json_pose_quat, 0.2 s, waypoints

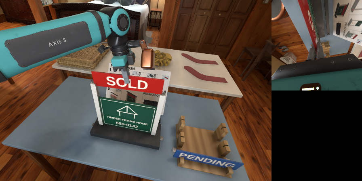R 566 -351 392, 0 -21 -98, 100 0 0, 5. Camera 121 -453 728, 75 11 -65, 18 -98 5
{"arm": {"position": [0.566, -0.351, 0.392], "rotation": [0.075, 0.704, 0.702, -0.074], "gripper": 0.005}}

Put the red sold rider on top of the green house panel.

{"arm": {"position": [0.566, -0.355, 0.376], "rotation": [0.063, 0.705, 0.704, -0.067], "gripper": 0.000}}
